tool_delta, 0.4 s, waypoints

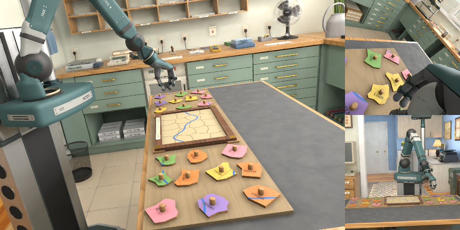R -62 278 1145, 0 100 0, 89 0 46, 14, tips 15 32 124, 24 61 125, 7 61 125. Camera 377, -4 34 94, 99 12 0

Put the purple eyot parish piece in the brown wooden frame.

R660515521500500466499i500500500m499500500
